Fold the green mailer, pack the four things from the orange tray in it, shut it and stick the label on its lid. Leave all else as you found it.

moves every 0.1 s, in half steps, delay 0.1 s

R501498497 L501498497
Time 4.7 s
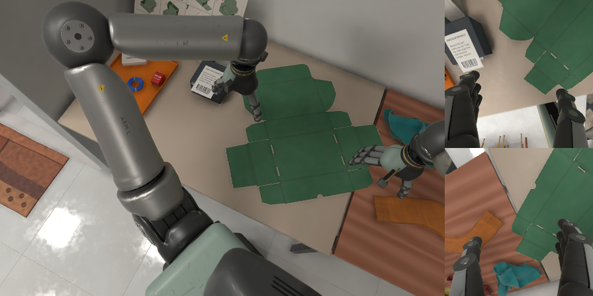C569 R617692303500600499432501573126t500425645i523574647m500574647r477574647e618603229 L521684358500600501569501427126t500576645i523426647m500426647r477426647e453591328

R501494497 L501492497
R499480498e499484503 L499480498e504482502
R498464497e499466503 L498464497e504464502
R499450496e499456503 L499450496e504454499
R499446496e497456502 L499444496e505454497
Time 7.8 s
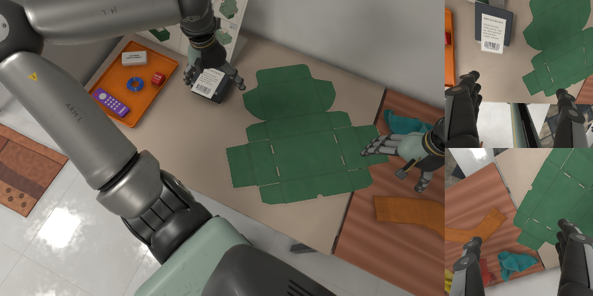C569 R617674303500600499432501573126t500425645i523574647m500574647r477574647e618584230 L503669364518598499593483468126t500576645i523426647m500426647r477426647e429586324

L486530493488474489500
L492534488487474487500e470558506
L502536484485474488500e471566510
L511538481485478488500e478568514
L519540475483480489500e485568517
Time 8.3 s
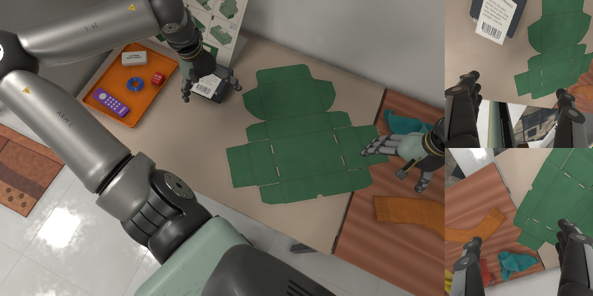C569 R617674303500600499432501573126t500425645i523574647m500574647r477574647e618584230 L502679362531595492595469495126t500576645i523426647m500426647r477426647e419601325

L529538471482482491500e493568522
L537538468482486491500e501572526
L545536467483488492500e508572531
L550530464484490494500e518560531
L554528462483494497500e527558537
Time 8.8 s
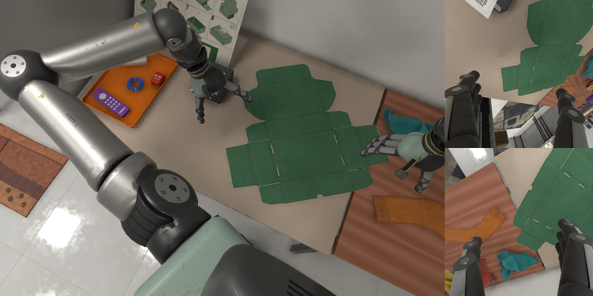C569 R617674303500600499432501573126t500425645i523574647m500574647r477574647e618584229 L512690354541589482591461515126t500576645i523426647m500426647r477426647e417620330

L557524459484496498500e534552540
L560520457487498499500e540544538
L558516457489498502500e544538538
L557512455491500504500e547530538
Re499498503 L554508459493502504500e553516537
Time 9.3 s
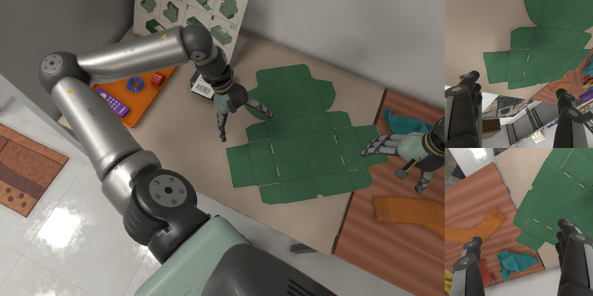C569 R617674303500600499432501573126t500425645i523574647m500574647r477574647e618584229 L528696343542586472590464522126t500576645i523426647m500426647r477426647e426632340

Re497500502 L548506461497502507500e555506535
L543504464501502509500e555500535
L538502467502502511500e557492532
L532500472503502512500e558480529
L528500477506502513500e560476525
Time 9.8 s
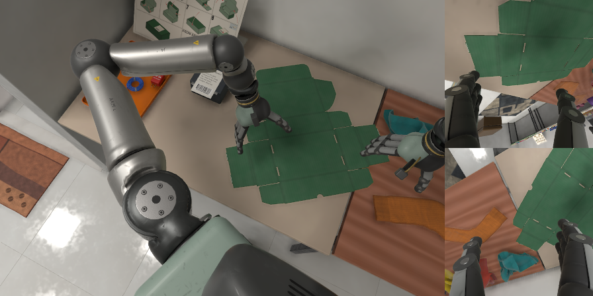C569 R617674303500600499432501573126t500425645i523574647m500574647r477574647e618584229 L540698334534589470593471521126t500576645i523426647m500426647r477426647e440633349

L521500481508502512500e550472522
L516498487511500512500e552468516
L510496493512498511500e545462511
L508496497512498511500e540462509
L504496502513498513500e542464508
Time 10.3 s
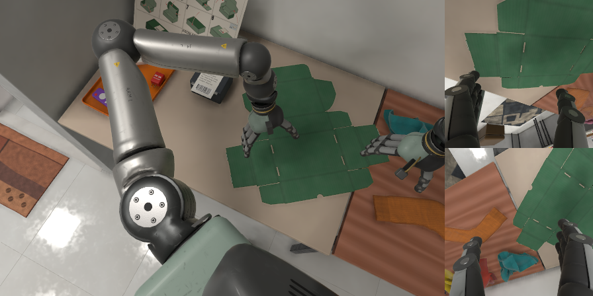C569 R617674303500600499432501573126t500425645i523574647m500574647r477574647e618584229 L544698332524595478596480519126t500576645i523426647m500426647r477426647e454625354

L502494506513498513500e538460506
L498494508514496510500e532460501
L497492509516494509500e528462498
L495492511513496508500e527464497
L493492512512496507500e521468496
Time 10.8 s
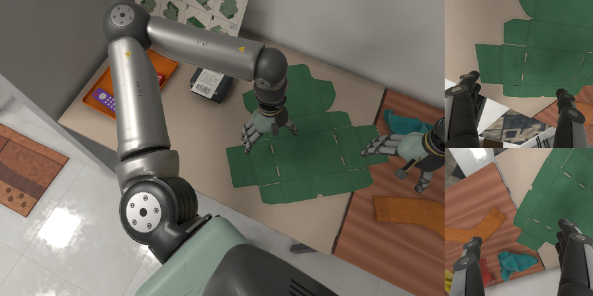C569 R617674303500600499432501573126t500425645i523574647m500574647r477574647e618584229 L544697335515598491597487520126t500576645i523426647m500426647r477426647e462615354

L494492513512496507500e519470497
L495492511512496507500e519474497
L497492509508496504500e518478495
L496494508507498503500e511480495
L496494505506498501500
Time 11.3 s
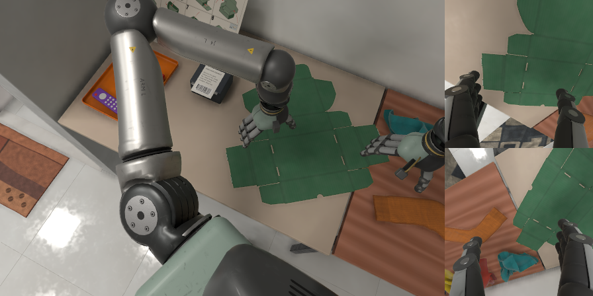C569 R617674303500600499432501573126t500425645i523574647m500574647r477574647e618584229 L543696339510600500597491523126t500576645i523426647m500426647r477426647e466607353

L496496501504498502500
hold
L501498497
hold
L501498497
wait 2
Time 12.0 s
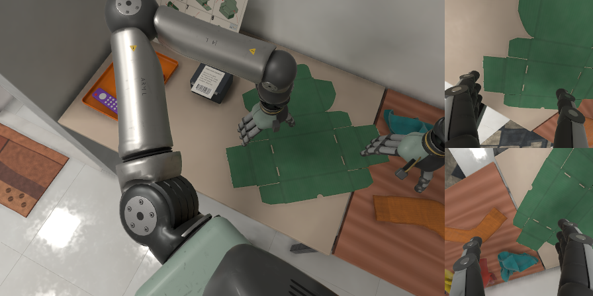C569 R617674303500600499432501573126t500425645i523574647m500574647r477574647e618584229 L542695340508600502597491524126t500576645i523426647m500426647r477426647e467605353

hold
L499496496
L498496494
hold
L501498497
hold
R500502500503498501500 L501504502
R499514517510486501500 L506528523
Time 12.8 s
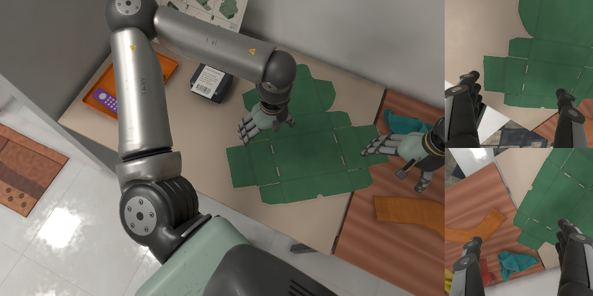C569 R617674303500600499432501573126t500425645i523574647m500574647r477574647e618584229 L542695339508600502597491524126t500576645i523426647m500426647r477426647e467605353

R501526533520476501500 L511550541
R501532540523472502500 L513562552
R501532540523470502500 L512564550
R499530539523470502500 L507566543e516524509
R499530539524472501500 L504570535e518534509
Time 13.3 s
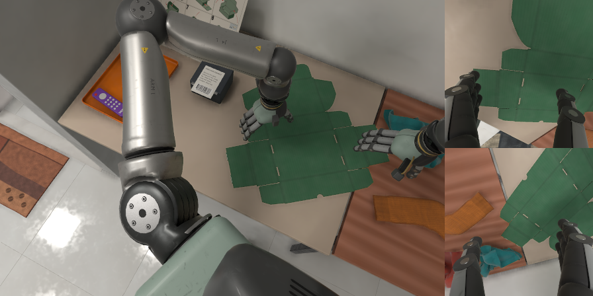C569 R617681312497599514418490557126t500425645i523574647m500574647r477574647e623589228 L544708350508600502597492524126t500576645i523426647m500426647r477426647e470611355

R501532538524472501500 L501574523e511552512
R502532539524472503500 L500570514501500497500
R502530542524472503500 L499542506
R501532540523470502500 L500512500
R501532538524472501500
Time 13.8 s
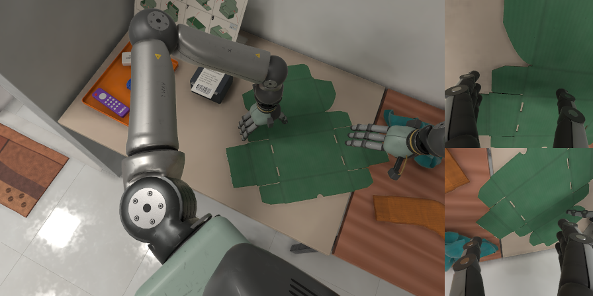C569 R617690324489594533407479529126t500425645i523574647m500574647r477574647e629598228 L545726357508600502597491524126t500576645i523426647m500426647r477426647e473621357

R503532537524472501500
R502532539523472502500
R502532542523472502500
R502532542523472502500
R501532540523472502500
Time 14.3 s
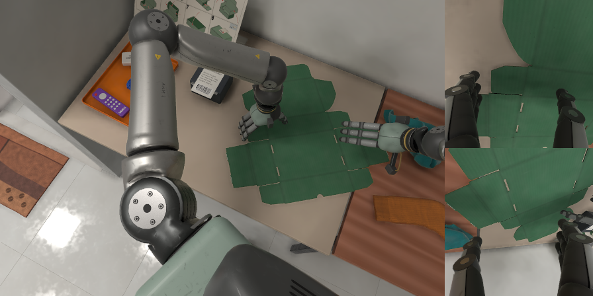C569 R618699336476585547403475497126t500425645i523574647m500574647r477574647e632610230 L545726357509600502597491524126t500576645i523426647m500426647r477426647e473622357

R502532539524472501500
R502538542524470501500
R500548543523472502500
R500560543521474503500
R499578534516484502500
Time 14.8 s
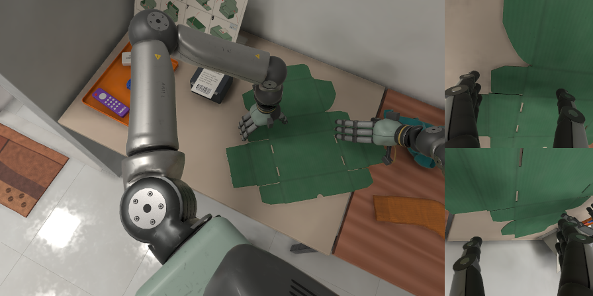C569 R618709349461573555409478465126t500425645i523574647m500574647r477574647e630626237 L545726357509600502597491524126t500576645i523426647m500426647r477426647e473621357

R498586523508492502500
R498554508503498501500
R499514498
hold
hold
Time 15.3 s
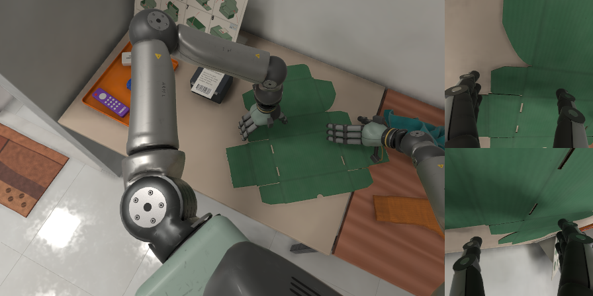C569 R617725355455569556413479455126t500425645i523574647m500574647r477574647e624642245 L545726357509600502597491524126t500576645i523426647m500426647r477426647e473621357

hold
hold
hold
R499496496
hold
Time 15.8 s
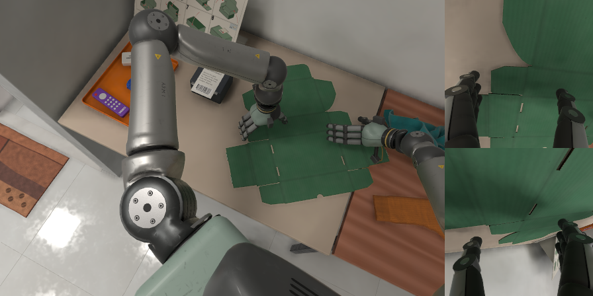C569 R617725355455569557413479456126t500425645i523574647m500574647r477574647e624642244 L545726357509600502597491524126t500576645i523426647m500426647r477426647e473621357

hold
hold
R494510499491504494500 L499512498
R489522502481506489500 L499526498
R488524503477506487500 L496532498
R489522502479506487500 L496530498
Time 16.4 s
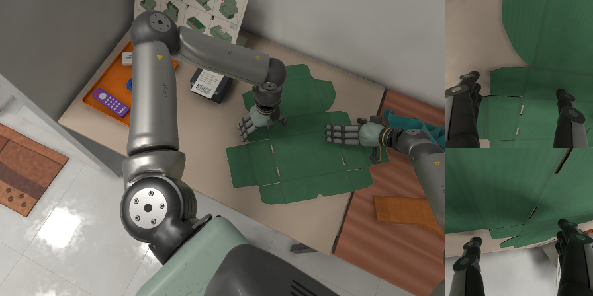C569 R617727355459574553411480459126t500425645i523574647m500574647r477574647e621641247 L545729357509600502597491523126t500576645i523426647m500426647r477426647e473623357

R494514499487504492500 L498516497
L498514497
L498512497
Li500502501
R498510489496502505500 Lm500502501
